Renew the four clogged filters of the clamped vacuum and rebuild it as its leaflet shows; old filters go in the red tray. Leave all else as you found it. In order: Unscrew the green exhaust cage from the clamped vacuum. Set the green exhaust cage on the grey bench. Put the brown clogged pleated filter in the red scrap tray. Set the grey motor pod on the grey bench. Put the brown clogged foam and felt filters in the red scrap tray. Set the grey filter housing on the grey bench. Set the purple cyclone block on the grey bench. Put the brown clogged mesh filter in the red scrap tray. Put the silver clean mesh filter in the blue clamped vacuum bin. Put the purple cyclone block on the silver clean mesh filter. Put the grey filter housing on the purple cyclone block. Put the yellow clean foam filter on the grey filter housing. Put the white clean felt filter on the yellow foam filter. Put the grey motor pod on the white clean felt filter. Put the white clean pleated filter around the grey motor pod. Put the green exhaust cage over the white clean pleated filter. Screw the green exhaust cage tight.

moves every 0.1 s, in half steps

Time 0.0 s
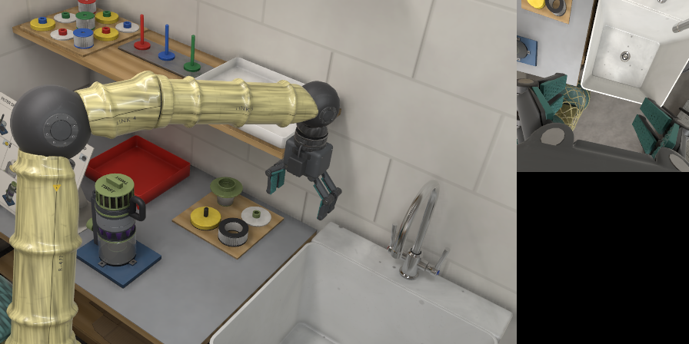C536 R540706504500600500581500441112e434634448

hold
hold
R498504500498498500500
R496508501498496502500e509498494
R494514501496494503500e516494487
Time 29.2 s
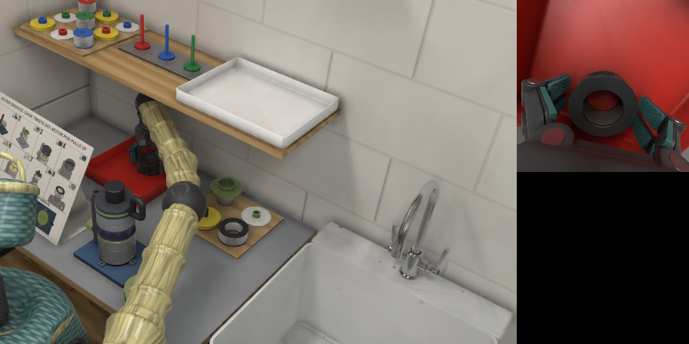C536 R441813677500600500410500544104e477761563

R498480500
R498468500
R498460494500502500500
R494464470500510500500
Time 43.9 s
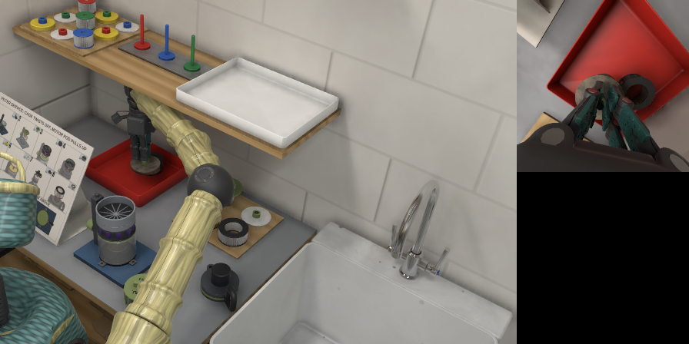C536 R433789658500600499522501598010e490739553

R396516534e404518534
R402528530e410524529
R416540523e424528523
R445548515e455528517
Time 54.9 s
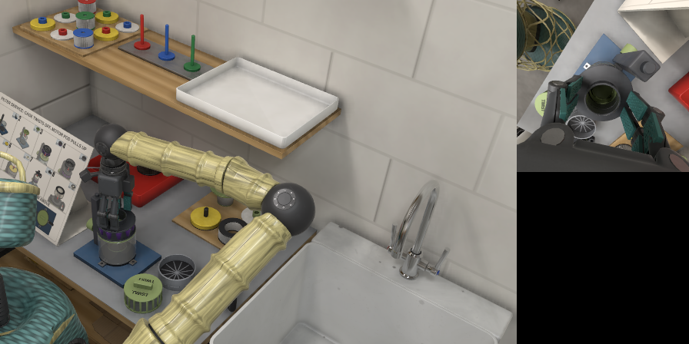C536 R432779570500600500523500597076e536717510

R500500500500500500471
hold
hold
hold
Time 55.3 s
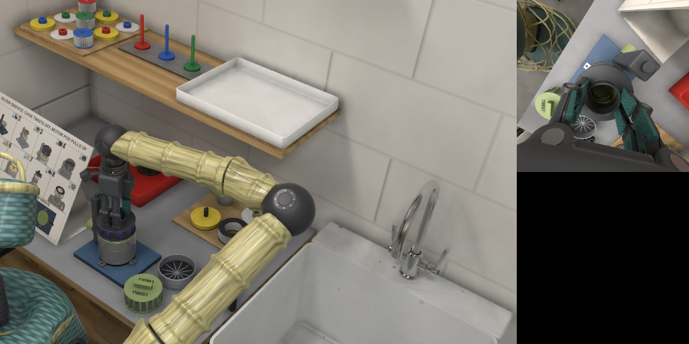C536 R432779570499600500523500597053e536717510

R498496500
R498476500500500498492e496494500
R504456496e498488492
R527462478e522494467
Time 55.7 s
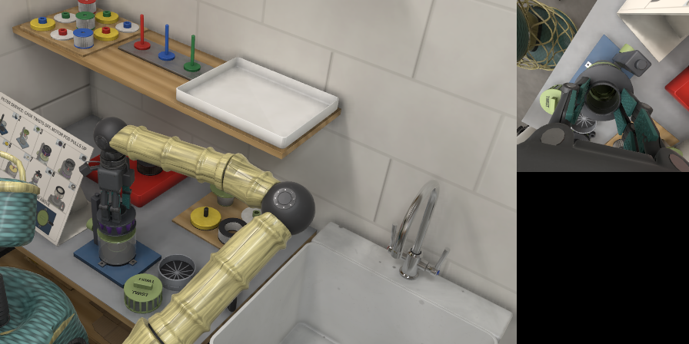C536 R433773569500600500523499597053e536716509

R555482455e548506443
R572496440e563516428
R576500433e567522422
R576508433498498500500e567528418
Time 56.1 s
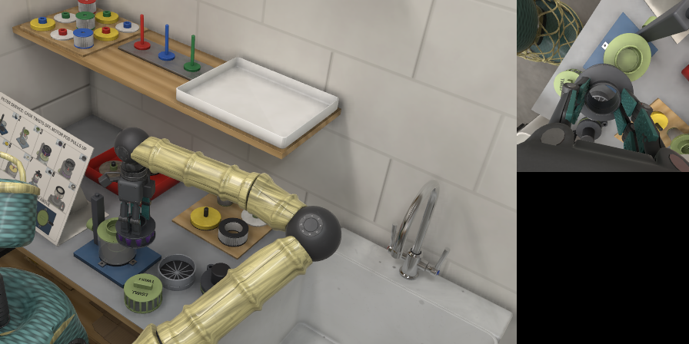C536 R447772557500600501523499597053e549719494

R578516433e565534416
R578522435e561540414
R576528435e557546413
R574532434e554550411
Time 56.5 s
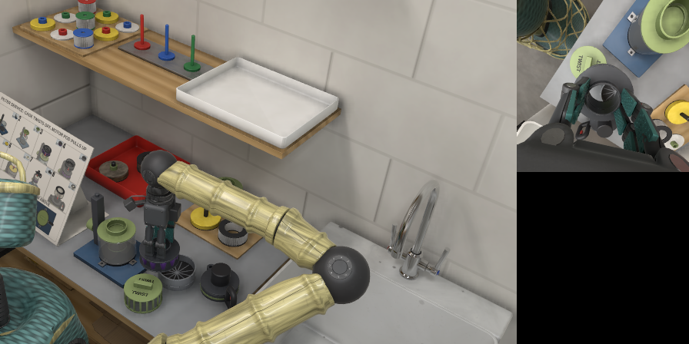C536 R466778541500600501522499598053e563728475

R572536434e550552409
R566544436e544556411
R558552439e537558418
R541564454498498500500e528554440
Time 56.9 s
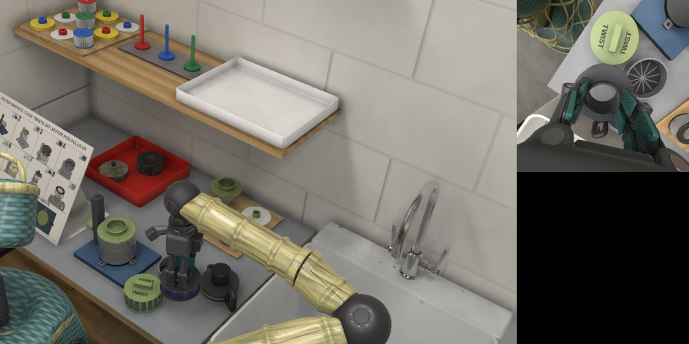C536 R480789527500600501522499598053e573741455

R524576469e520548461
R511574485e513538483
R504562494e508530497
R500540498
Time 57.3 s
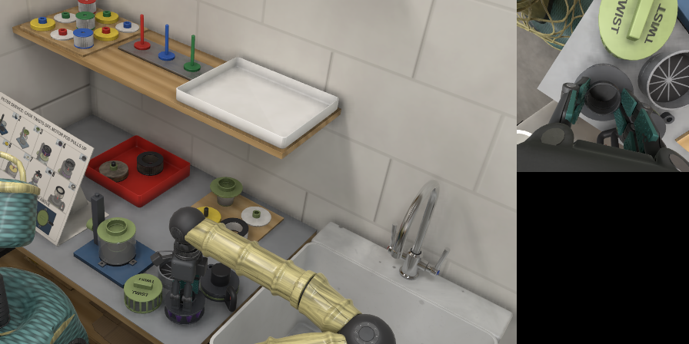C536 R482803524500600500521500598053e576750450

R500518500
R498506500
R498502500
hold
hold
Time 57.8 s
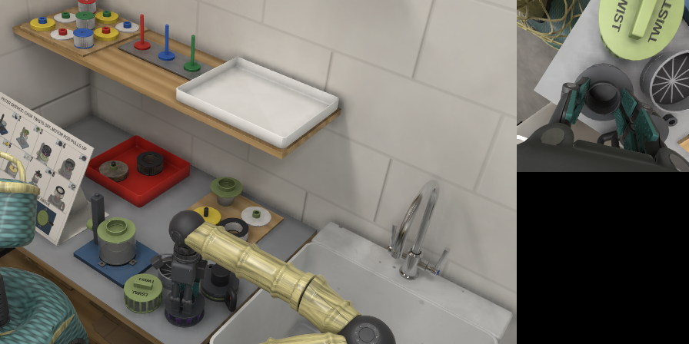C536 R482805524500600500521500598053e576751449

R500502500500500500521
hold
hold
R498500500
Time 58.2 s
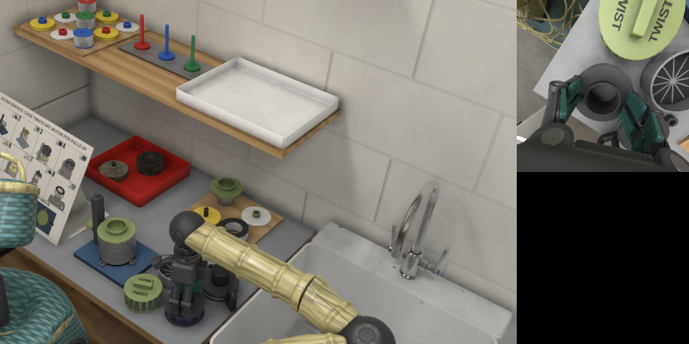C536 R482806524500600500521500598074e576751449

R498492500
R500478500
R489468513
R472464534
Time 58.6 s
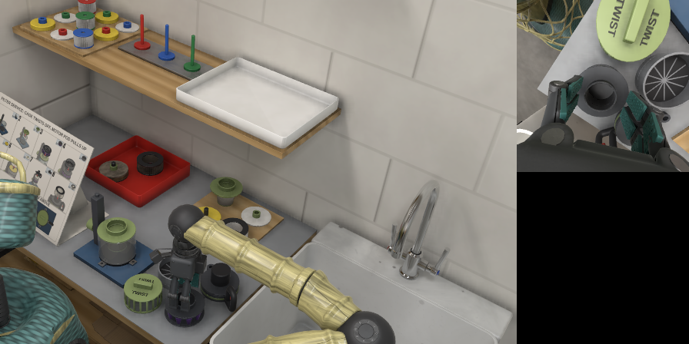C536 R481800526500600501521499598074e575748451

R456464557
R446466571e466454596
R439468574500502500500e457456604
R435470574e454456599
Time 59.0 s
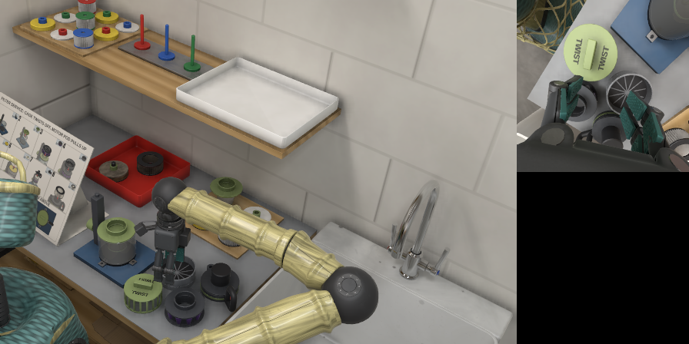C536 R470794540500600500522500598074e568738470

R433470572e448456593
R430470568e444458589
R426470564e443462585
R422470559e439464580
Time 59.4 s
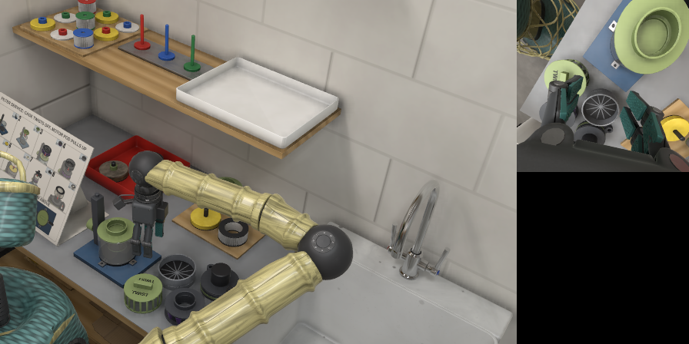C536 R453786556500600499522501597074e556728491

R418474557e435466578
R415476553e431468576
R421482545e436474566
R434492536e445482553
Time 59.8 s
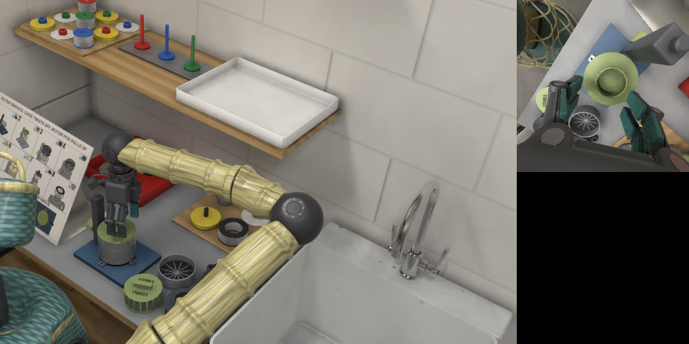C536 R435782568500600499522501598074e541721508

R456502523502502500500e464492536
R481508511
R498508502
R502504498
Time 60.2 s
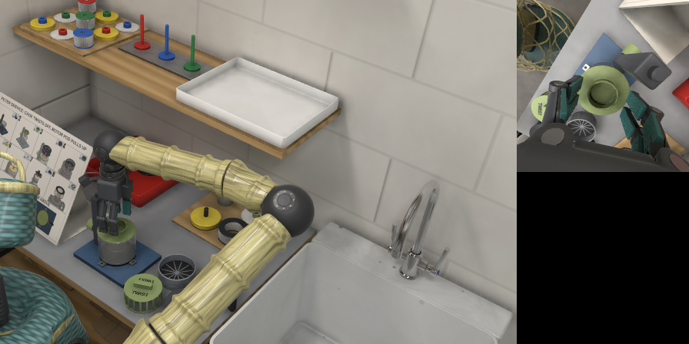C536 R431783570500600500523500597074e536720513

hold
hold
hold
R502512500
R502522500
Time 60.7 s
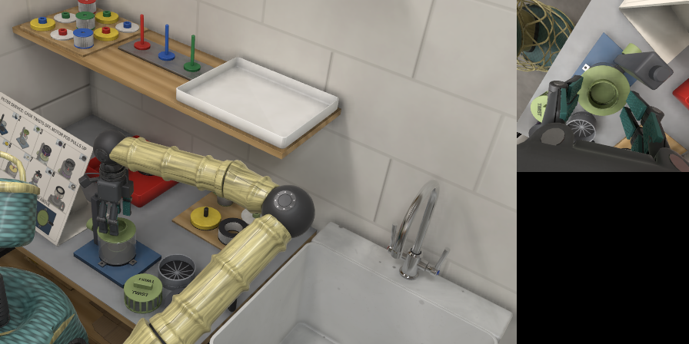C536 R431784570500600500523500597074e537721513

R500522500
R500516500
hold
R500502500
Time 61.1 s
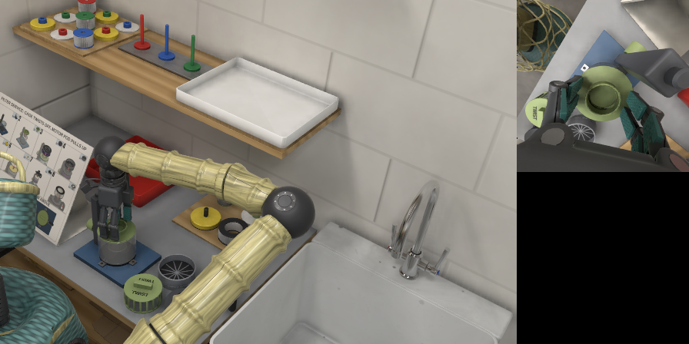C536 R431788570500600500523500597074e537722513

R500500500500500500473
hold
hold
hold
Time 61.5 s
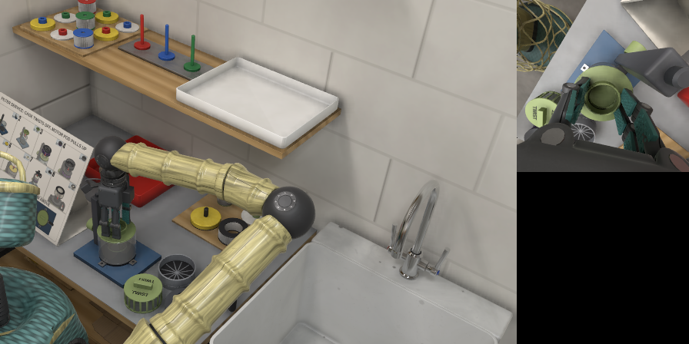C536 R431788570500600500523500597053e537722513

R498496500
R498480500500500500493e500498498
R500456500e498490494
R500428500e493474486
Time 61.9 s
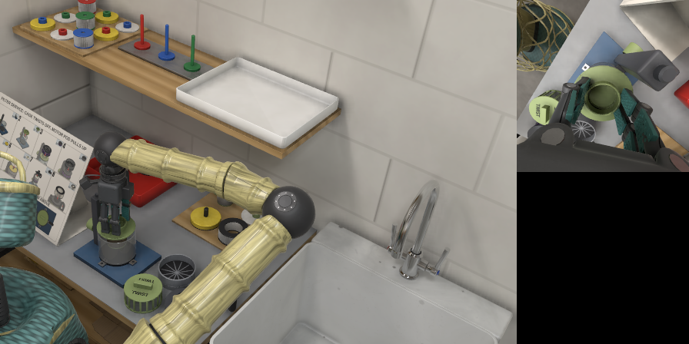C536 R431783570500600500523500597053e537721512

R504414504e491466479
R524438526512500497500e503478476
R547472551524500495500e518494473
R548496571530498496504e521506479
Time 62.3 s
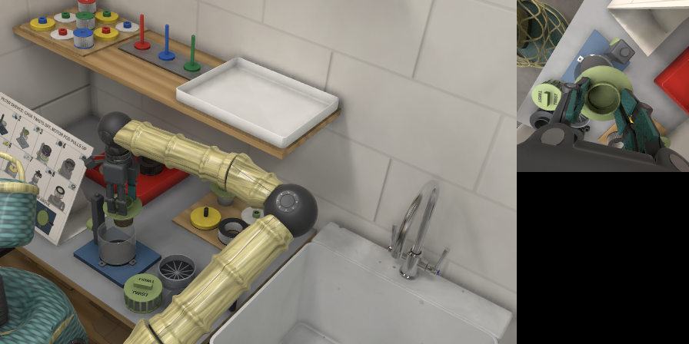C536 R437770575502600509523491597053e538716507

R535504586536498498500e517512489
R516510597538500500500e510516503
R504516602536500502500e501520518
R495520606532498504500e492522530
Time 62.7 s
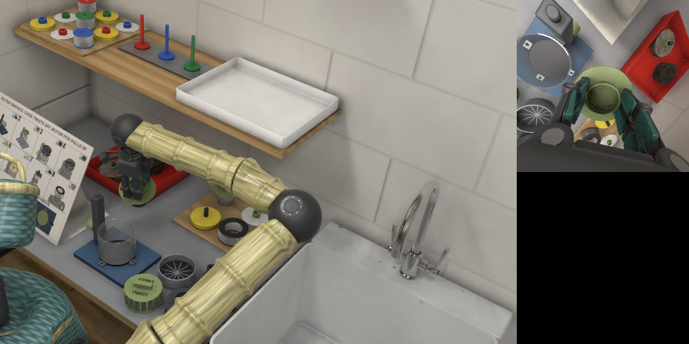C536 R442772596502594534523466591053e539720508

R487520607528498504500e486524537
R483522607522498505500e479528545
R479524605514498507500e473530550
R478526603505498508500e466532556
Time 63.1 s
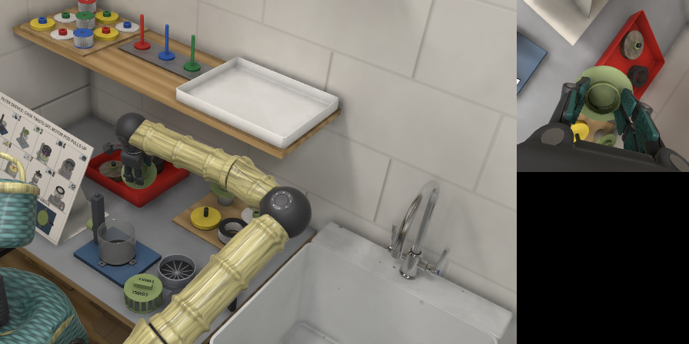C536 R440776617498588547523455586053e535725518

R476530601500498508500e460534562
R478534591488498505500e450534565
R481540575476498501500e438534568
R485540555470500498500
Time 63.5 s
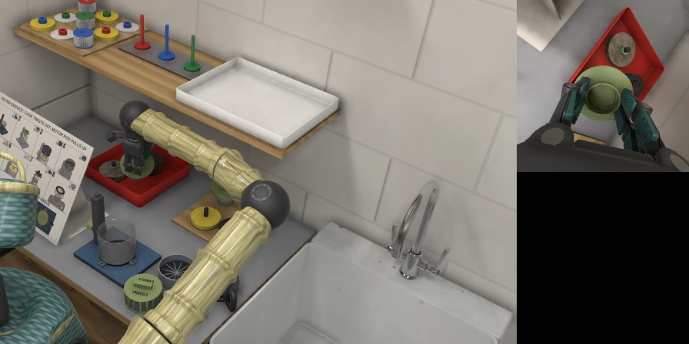C536 R435784639494592538523465591053e523733533

R487536541466500496500
R492534530464500492500
R494534526466500492500
R495538522470500492500e437532546
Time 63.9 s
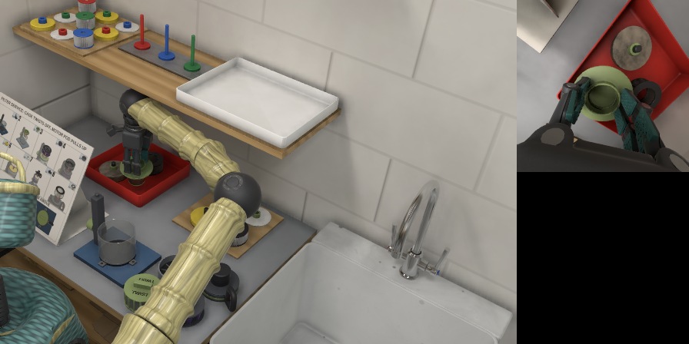C536 R434792647497599511522489597053e508738545

R497540516476500495500
R497530510488500497500
R498514502
R500504498
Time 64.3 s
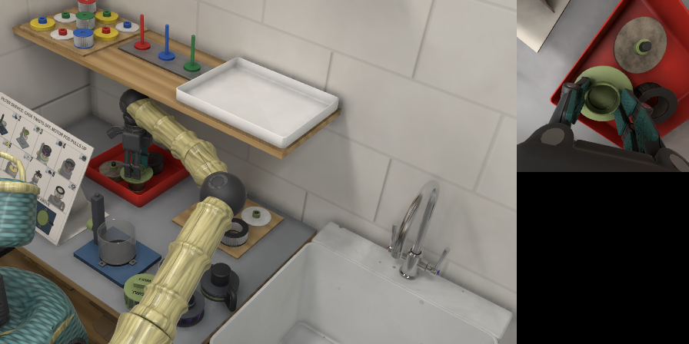C536 R433798650500600500522500598053e501742550

hold
R500504500498500500500
hold
hold
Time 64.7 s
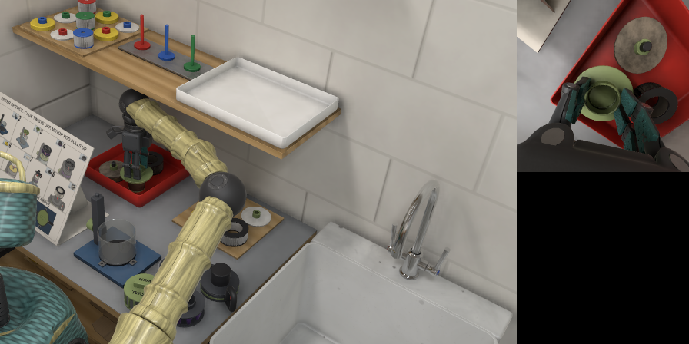C536 R433798649500600500522500598053e501742550

R500504500500500500521
hold
hold
hold
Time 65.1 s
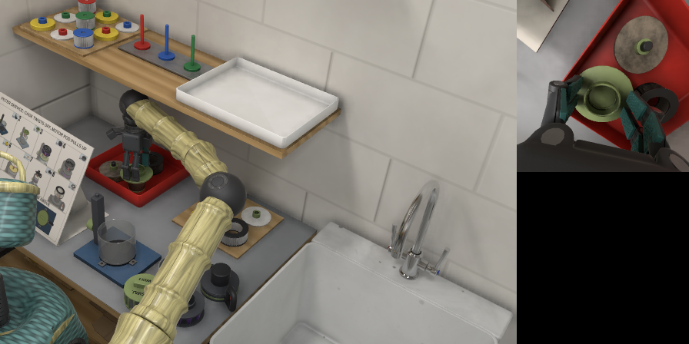C536 R433799649500600500522500598074e501742550

R500496500
R500484500
R504472498
R527464492500502500500e517488489
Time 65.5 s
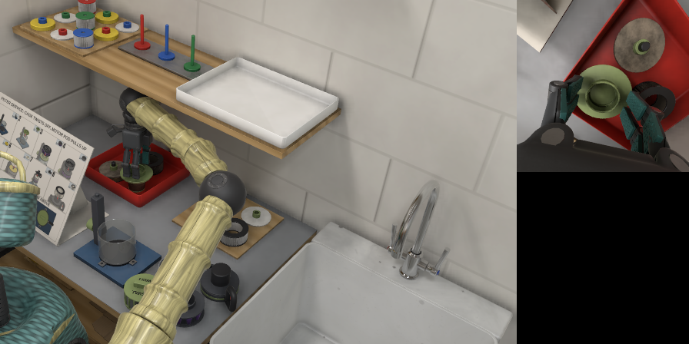C536 R434795649500600500522500598074e501741550

R555466487500506500503e540488476
R579474483500506500500e554488467
R592478478500506500500e564490462
R598488478500508500500e567498460
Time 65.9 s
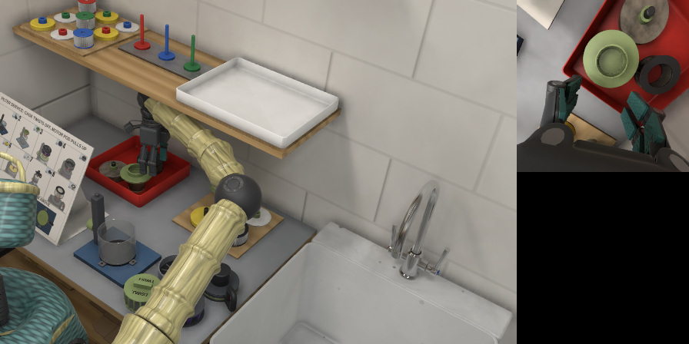C536 R447790646500600500526500597077e512738543

R599498482500508500500e562502462
R601504486498506500500e556504463
R599502488498506500500e552504463
R599498490500508500500e548506467
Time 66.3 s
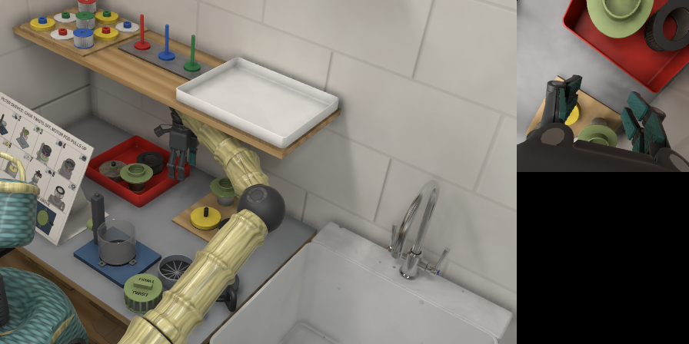C536 R469789642500600500531500595077e525739534

R601494490500508500500e546508467
R601496490500508500500e542506469
R597500492500506498500e536506472
R583508493498506498500e530508474
